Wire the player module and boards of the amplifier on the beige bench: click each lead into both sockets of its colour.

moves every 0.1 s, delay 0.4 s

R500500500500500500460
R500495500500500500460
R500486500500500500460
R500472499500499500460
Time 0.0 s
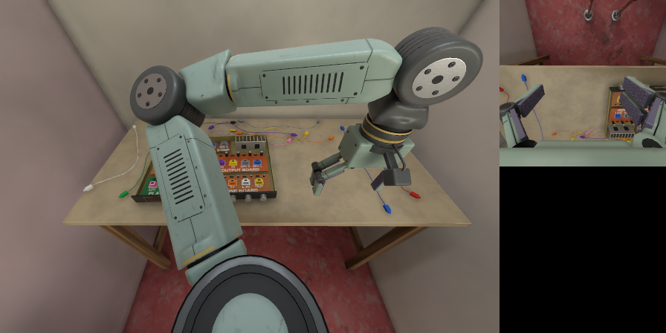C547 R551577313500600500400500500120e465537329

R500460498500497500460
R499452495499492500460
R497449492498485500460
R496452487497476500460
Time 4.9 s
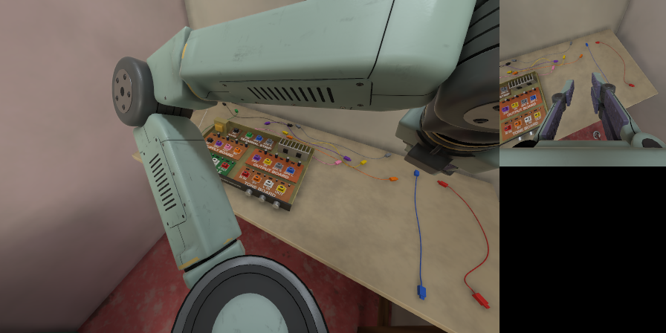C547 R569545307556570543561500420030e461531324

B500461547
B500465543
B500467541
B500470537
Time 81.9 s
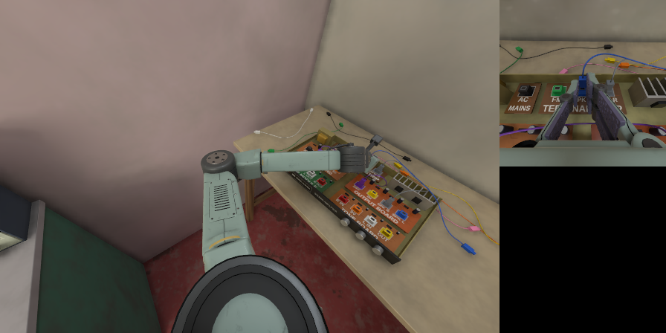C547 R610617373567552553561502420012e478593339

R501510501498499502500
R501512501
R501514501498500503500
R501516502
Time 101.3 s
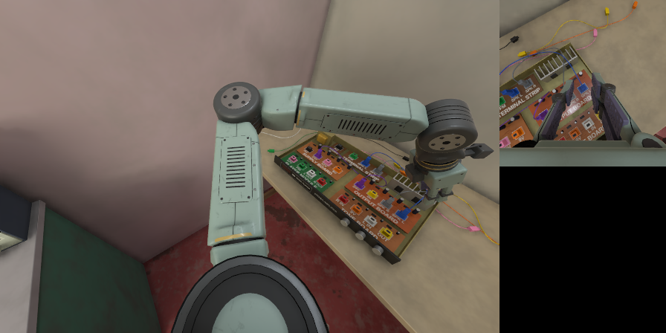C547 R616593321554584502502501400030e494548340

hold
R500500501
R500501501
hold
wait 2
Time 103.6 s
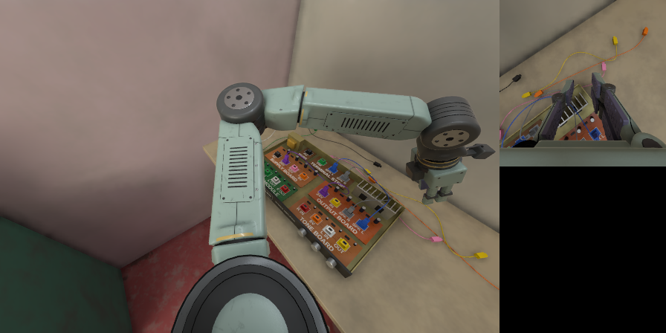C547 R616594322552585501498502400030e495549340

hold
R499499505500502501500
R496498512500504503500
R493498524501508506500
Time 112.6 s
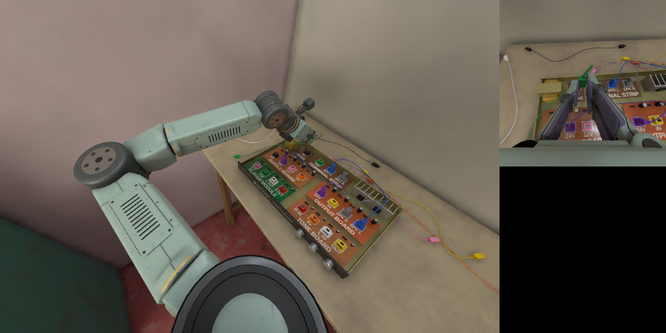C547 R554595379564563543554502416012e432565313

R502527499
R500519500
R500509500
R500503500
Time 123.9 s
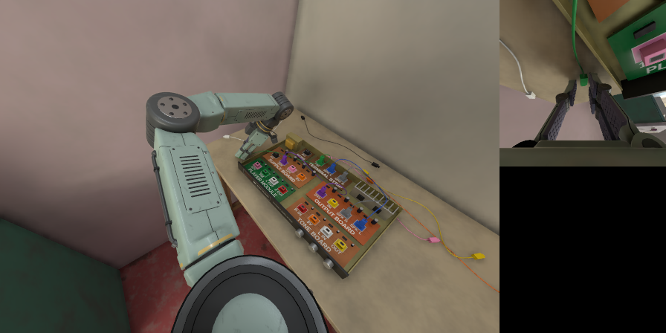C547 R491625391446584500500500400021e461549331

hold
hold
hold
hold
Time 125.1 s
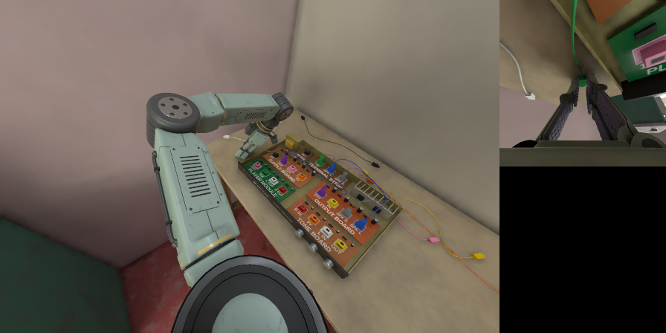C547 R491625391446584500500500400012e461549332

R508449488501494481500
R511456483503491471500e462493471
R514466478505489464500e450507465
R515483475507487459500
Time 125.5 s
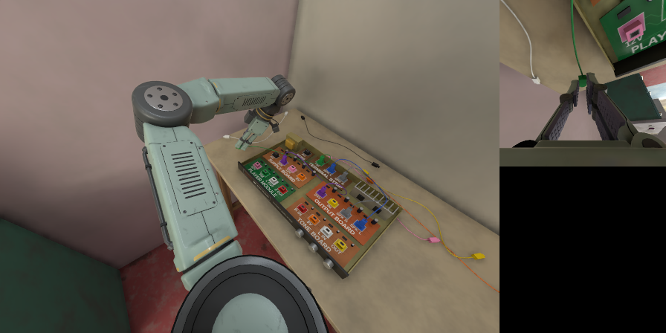C547 R492610390451587500501501400012e459543329

R517494473509486456500
R518501472511486457500
R519504470513486457500
R518507472514487460500
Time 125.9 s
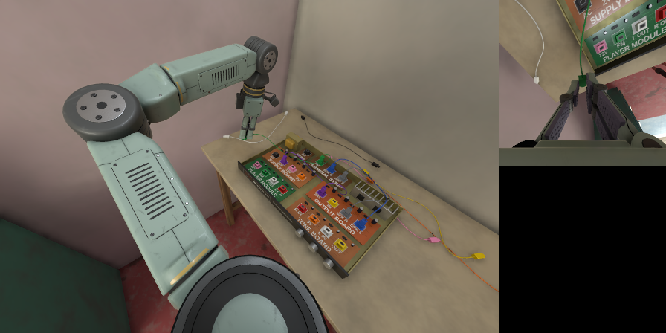C547 R497593383492600502516503401012e445539317

R517510475514488465500
R515519480513490472500
R512527485510493480500
R507532491506497488500
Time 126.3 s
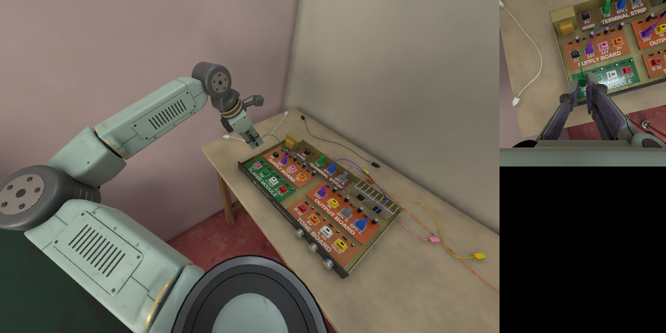C547 R504594371547585523538504407012e420559294

R504532496502499495500
R501527499
R500519500
R500510500
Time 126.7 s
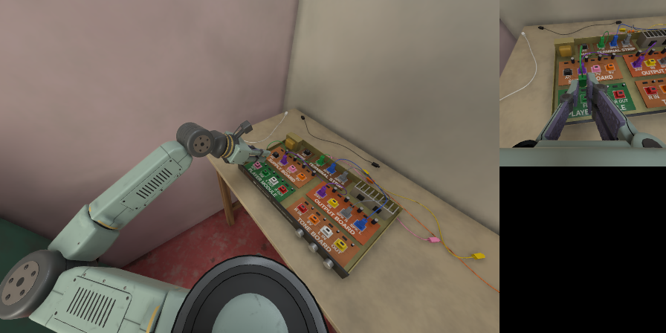C547 R509602363569558543550503414012e412589271

R500504500
hold
hold
hold
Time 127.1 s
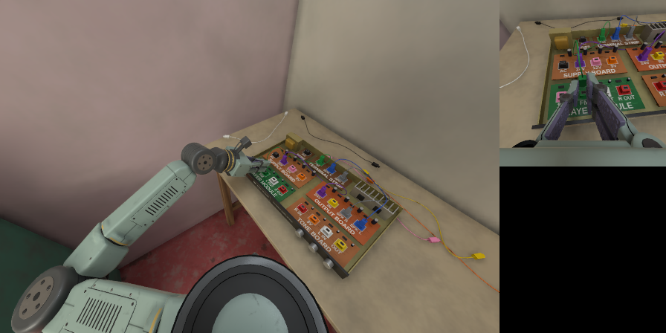C547 R510613363571556543551503414012e414598266

R499503499501500499500
R498506498
R499508498
R500508499
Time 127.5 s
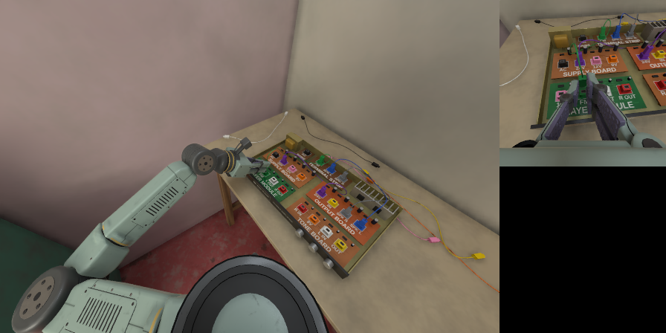C547 R510613363570556543551503414012e414599266

R500508500
R500507500
R500506500
R501505501
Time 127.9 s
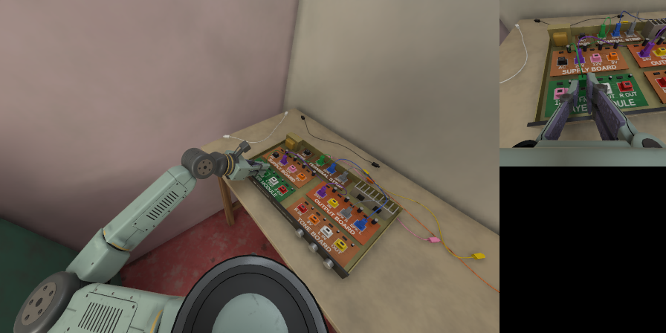C547 R510616362571555544551503414012e414601264

R501505501
R501507501
R501509501499500501500
R501511501498500502500
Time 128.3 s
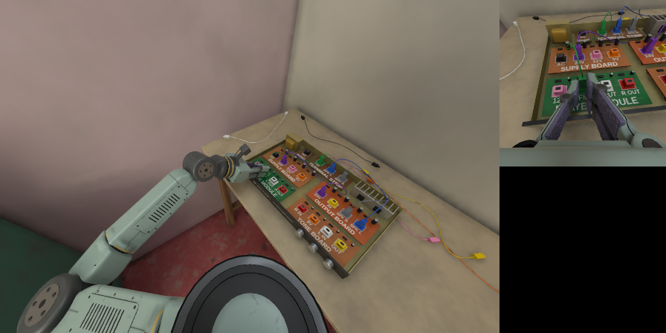C547 R510618362571555544551503414012e414602263

R501513501498500503500
R501515501
R502515501497500503500
R502515501497500504500
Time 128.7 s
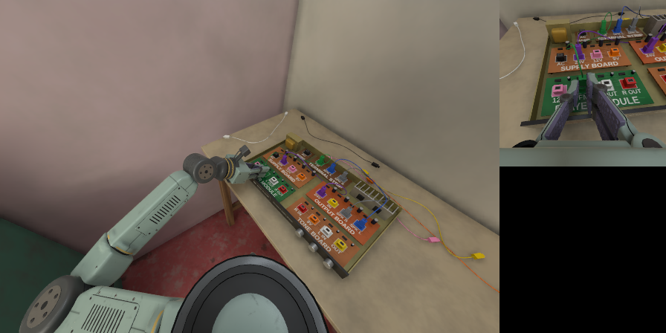C547 R510619362571554544551503414012e415604263

R502516501
R502517502497501504500
hold
R502516501
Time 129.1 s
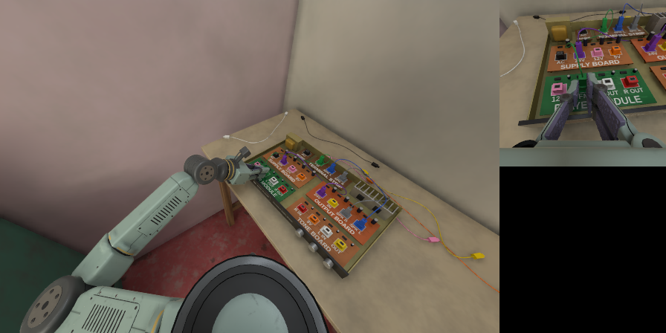C547 R510621363571555545552503414012e415604263

R501510501498500503500
R501505500499500501500
R500504500
R501503500
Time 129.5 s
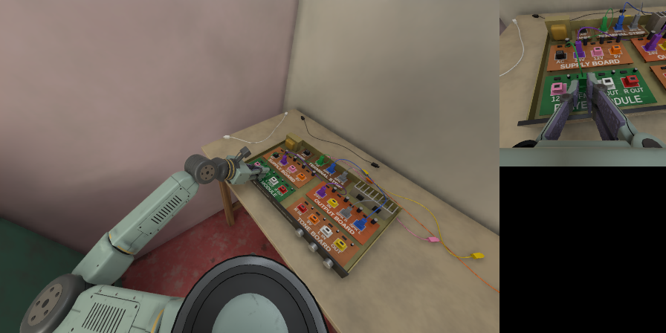C547 R510621363571555544551503414012e415604264

hold
hold
R500505500
R500506500
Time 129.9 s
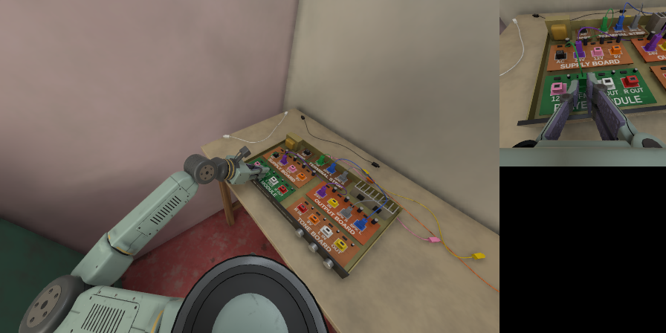C547 R510620362571555544552503414012e415603263

R500508500499500502500
R501511500
R501513501498500503500
R501515501498500504500
R501516501
R501517501497500504500
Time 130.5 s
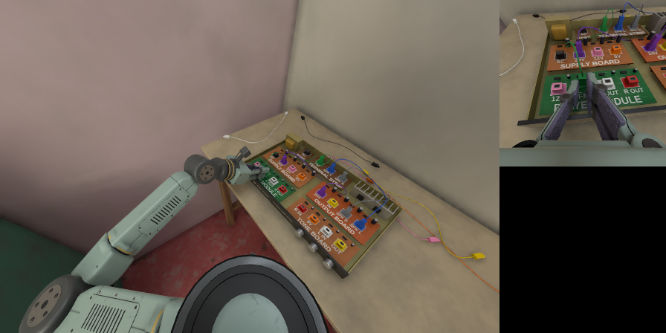C547 R510621362571555545552503414012e415603263

R501518501
R501517501
R500510500498500502500
R500504500499500501500
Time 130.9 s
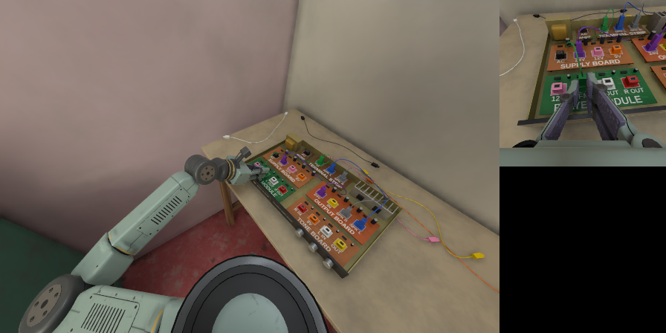C547 R510621363570555545552503415012e415603263

R500502500500501501500
hold
hold
R500501500500500500500
R500499500
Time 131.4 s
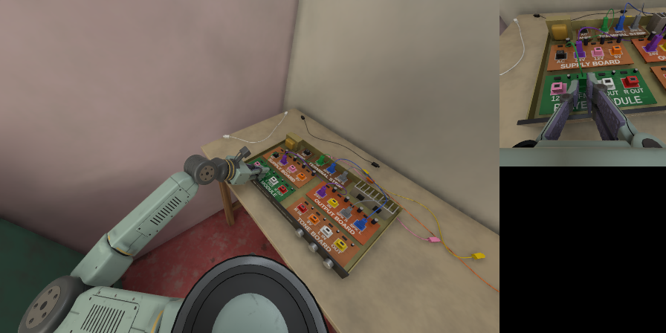C547 R510620362570555545552503415012e415603262

hold
hold
R499499499501500500518
hold
R500500499500500499500
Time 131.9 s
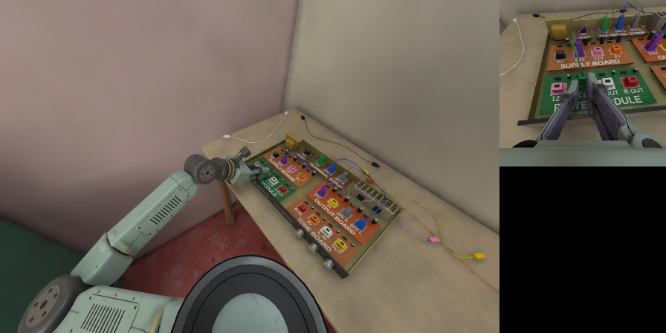C547 R510620362570555545552503414012e415603262

R500500500499500500500
R498498499499500502500
R495494497498500505500
R493488496496499507500
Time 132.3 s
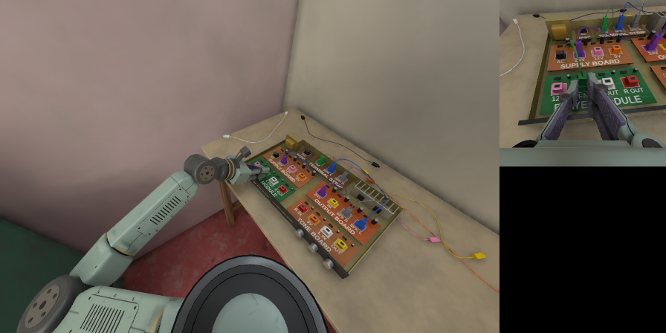C547 R509620362570555545552504414016e415603262

R492481495494499509500
R494472497495501508500
R497464501496502506500
R499462511496505505500
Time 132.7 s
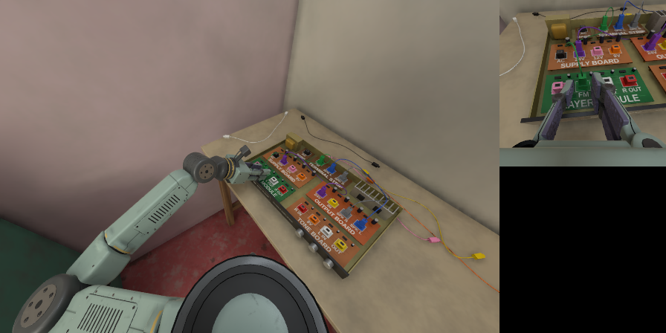C547 R509619361569558544552504414030e414600263

R500463522495510506500
R501470535494516509500
R502478546493521513500
R504489553494525516500
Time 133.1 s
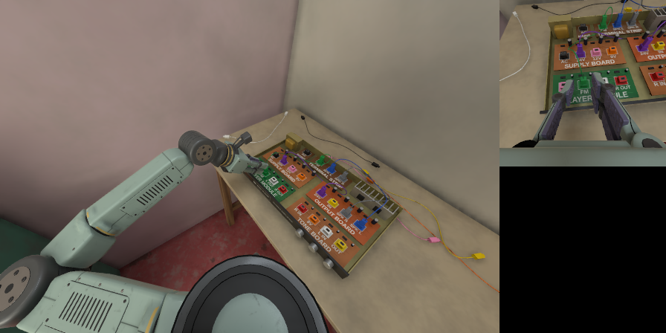C547 R506608360562568539551503414030e411585269

R505495557496527518500
R506498559498527520500
R505500556501525520500
R504500548503523518500
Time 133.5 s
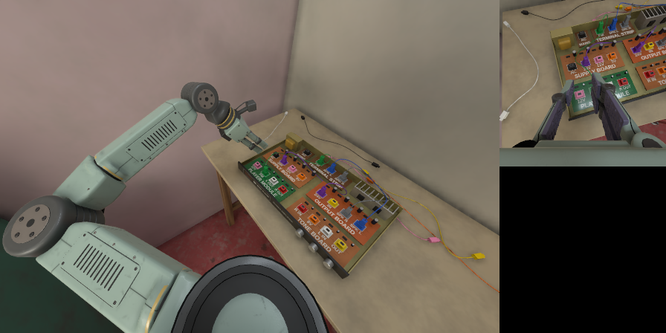C547 R506595374558579519531501405030e418571293

R503501538505518515500
R501502526505512510500
R499502516503507507500
R498502508
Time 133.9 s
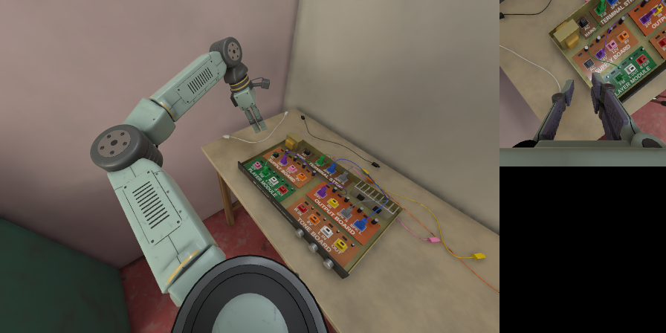C547 R508592397538592496492499400030e443558323

hold
R499502501
R500501500501500500500
R500501500
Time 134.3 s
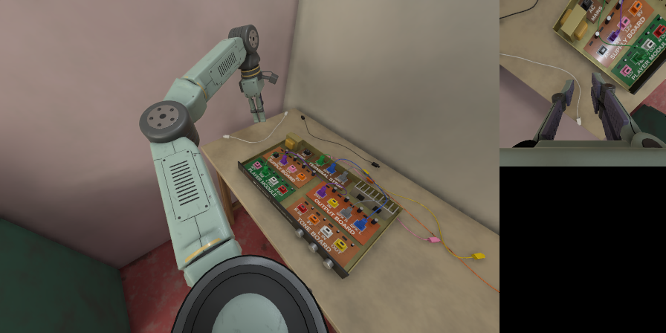C547 R510592409523597494472501404030e460553332

hold
B500501499
B504504491
B512510475
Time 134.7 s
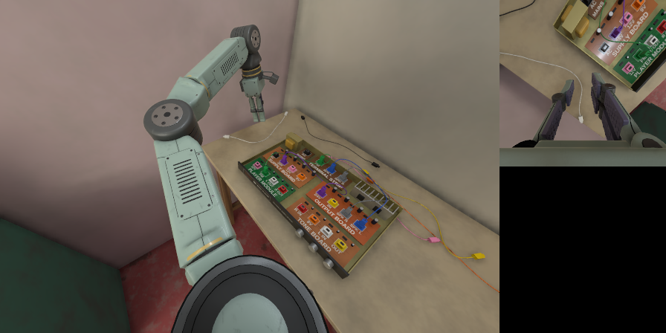C547 R510593410522597495471501404030e460553333

B521517458
B527523446
B531526438
B531526437
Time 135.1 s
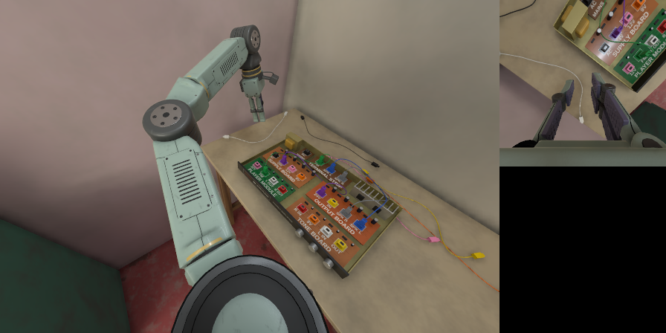C547 R509593410522597495471502404030e460553333

B528523442
B524519451
B516513468
B507506486
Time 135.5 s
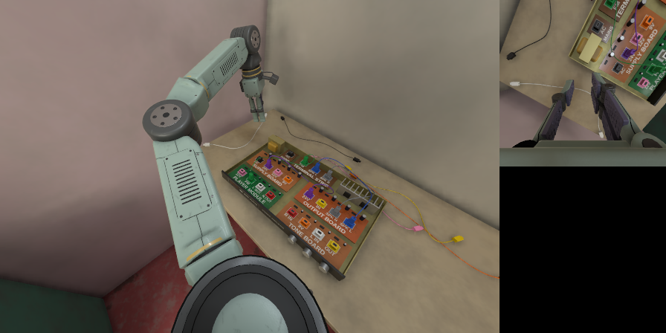C547 R510593410522597495471502404030e460553333

hold
hold
hold
hold
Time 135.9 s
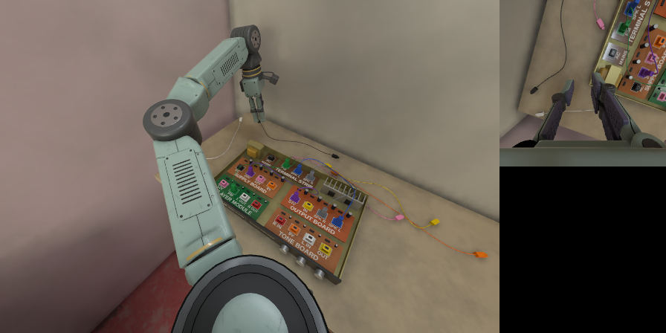C547 R510593410522597495471501404030e460553332

hold
hold
R500499504501504502500
R500498510501509505500
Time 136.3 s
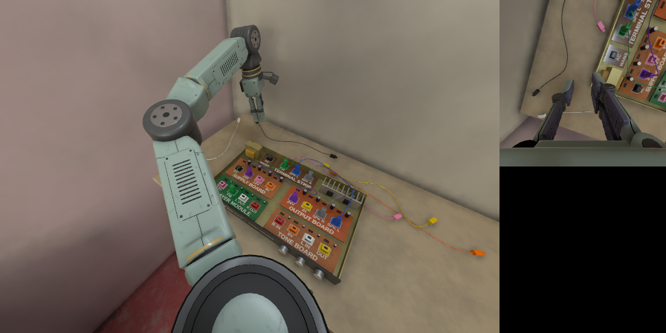C547 R509593410522597495471502404030e460553332

R501499519503516509500
R502500528506522513500
R501501538510529517500
R501500546513532520500
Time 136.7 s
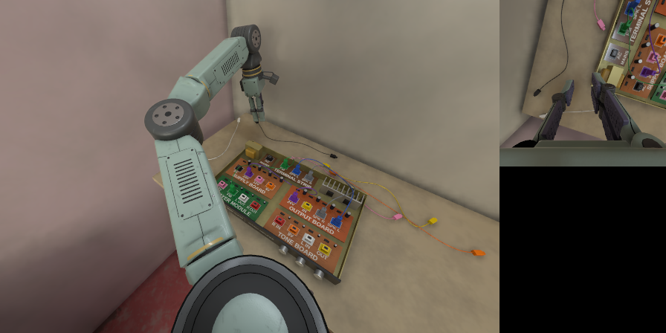C547 R509592411520598495467502405030e461553333

R500501549517530521500
R500504548519525519500
R498513546519519516500
R498523542518513514500
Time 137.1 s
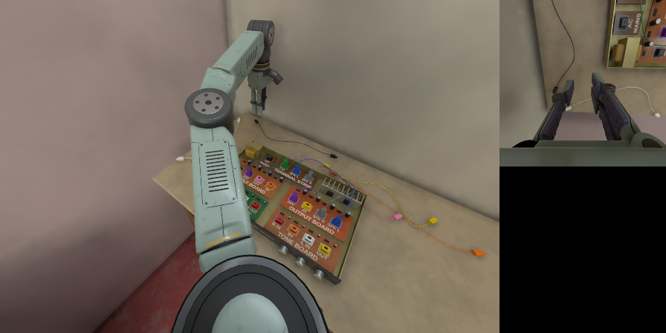C547 R509592424500600501437501423030e479550338

R498534534516508510500
R499540524512505507500
R499543514508503504500
R501540506
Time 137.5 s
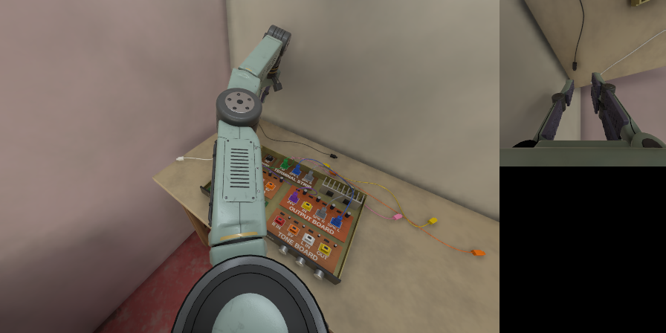C547 R509596443479594529415498447030e493551341

R500532502
R500520501
R499511500
hold
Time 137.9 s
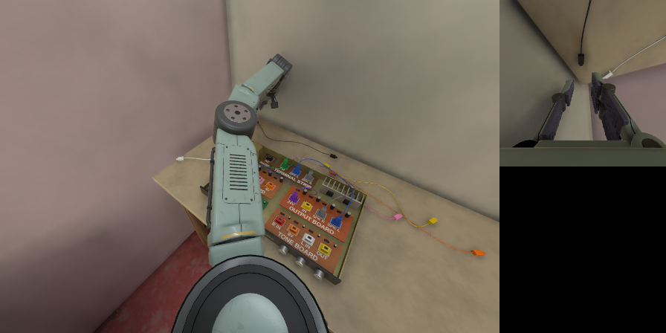C547 R509612452473586543412497452030e490559342

hold
hold
R501502500
R501504500500500499500
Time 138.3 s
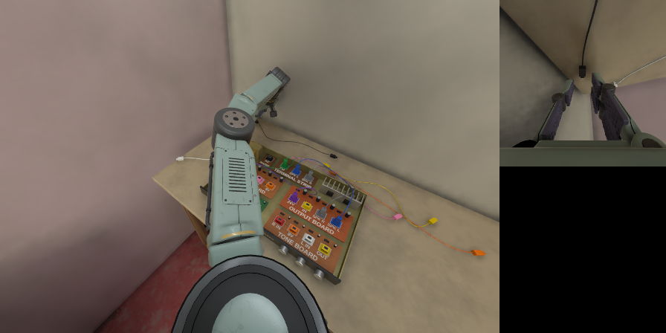C547 R509620452473586544412497452030e489563343

R501507500501501499500
R500508500501501498500
R501509499
R501509500
R500508500
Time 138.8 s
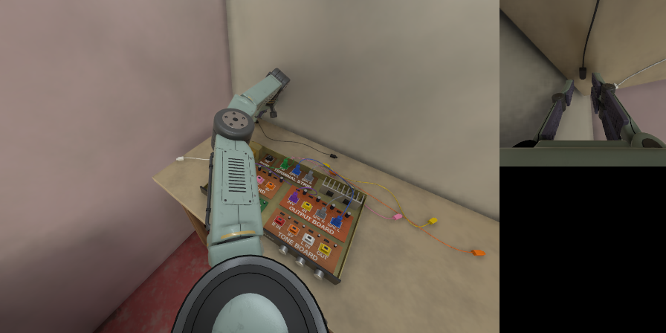C547 R509621452474586544412498452030e488564343

R500505500
R500502500
R500501500
R500501500500500500470
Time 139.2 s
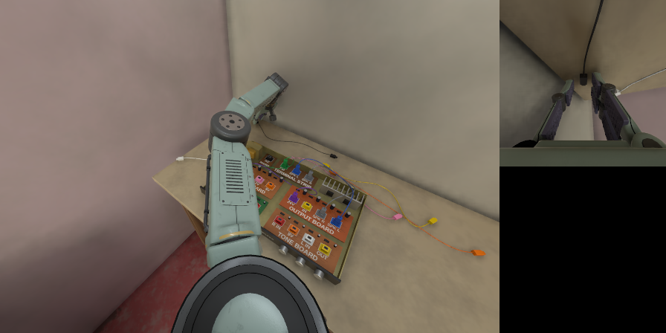C547 R509625452476586545412500453030e486565342

hold
hold
hold
hold
hold
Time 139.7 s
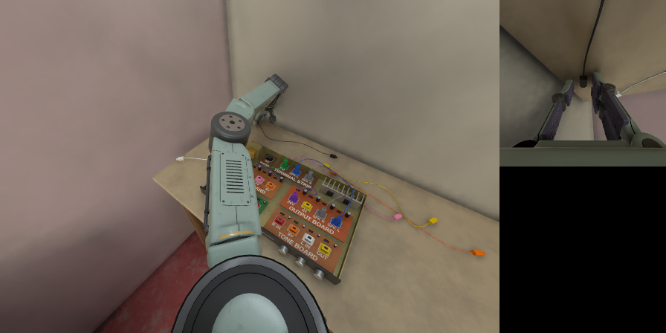C547 R509625452476586545412500453030e486566343

hold
hold
hold
hold
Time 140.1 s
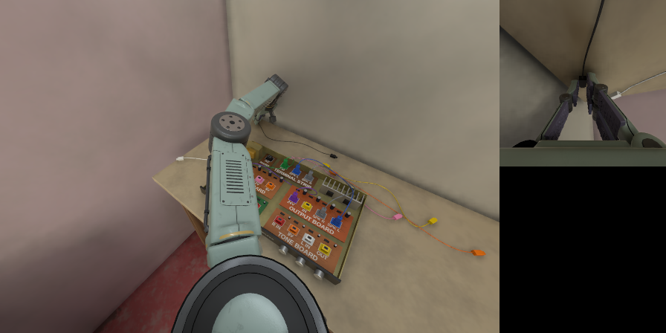C547 R509626452476586545412500453013e486566343

hold
hold
R500491500
R500481500
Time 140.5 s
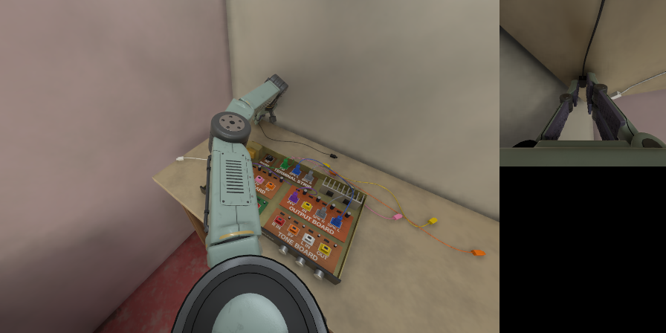C547 R509626452476586545412500453012e486566342

R499466498500499500500
R497456495499497499500
R493449488498492499500
R488450481497486498500
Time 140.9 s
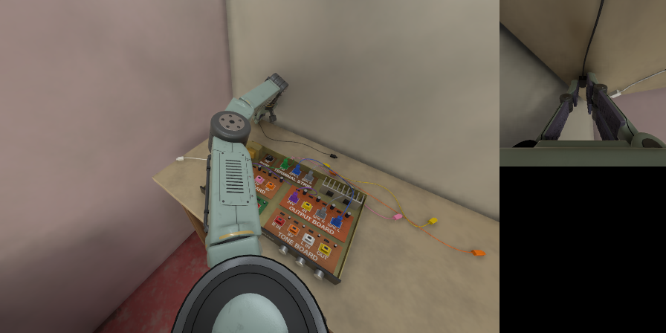C547 R509623452476586545412500453012e486565342

R483457472496479497500
R478467465494474495500
R475480460493471492500
R473492458492470489500
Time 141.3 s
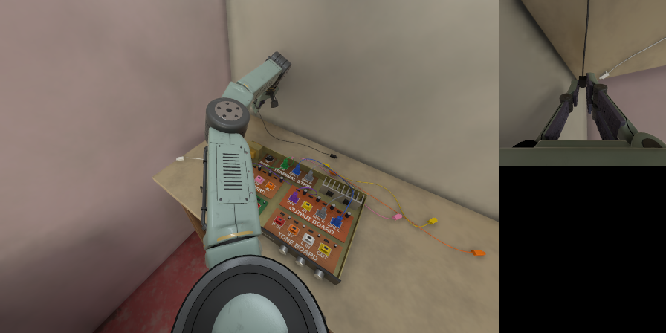C547 R507605448473587542416500446012e486557341

R471499457491469486500
R471500456491468484500
R474500454493468481500
R479501452495468478500
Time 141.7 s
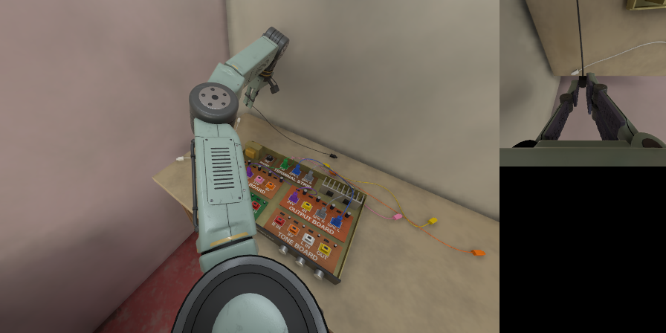C547 R498593434470592524441502419012e480547338

R489501450498468474500
R502501451500469472500
R518502456504469470500
R531503462507469469500
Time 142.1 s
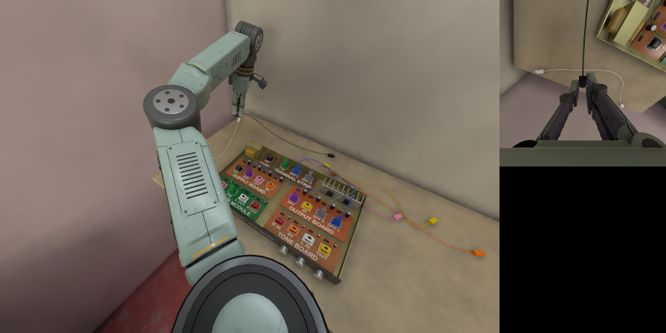C547 R487592415487599505484503401012e463546332

R541503468512468467500
R544503473516469467500e458542447
R542505477519472470500e468541451
R539509480520476474500e477538458
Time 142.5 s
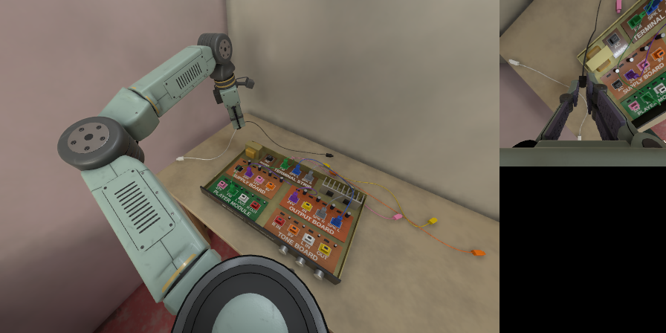C547 R490593396524596512530504405012e436551314

R534517483519481479500
R527524486515486484500
R518529491510492490500
R509532496505496495500
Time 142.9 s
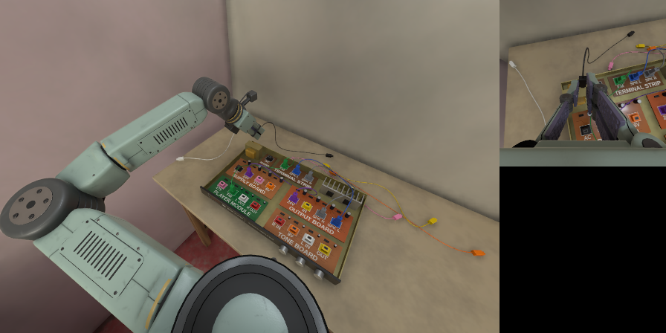C547 R507595385548573549569503427012e418566292

R504528498
R501521499
R500511500
hold
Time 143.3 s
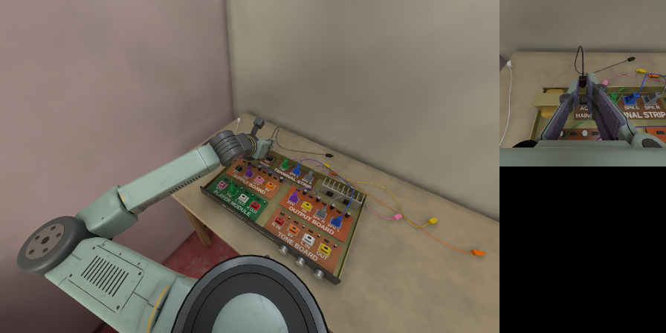C547 R517605380550552570581501441012e415584283

hold
hold
hold
R498503499501500500500
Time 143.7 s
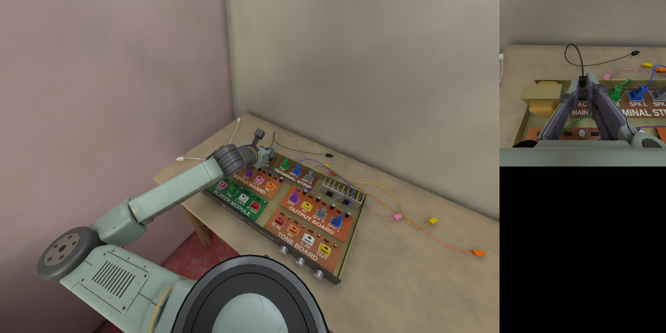C547 R517613380550551570581501442012e416593282

R497506498
R498508498
R500509499
R501508500
R500507500
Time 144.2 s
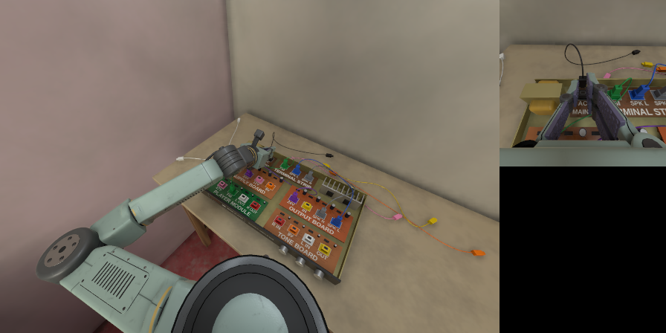C547 R516614380550551571581502442012e416593281

R500506501
R500505501
R500506501
R500508501499500501500
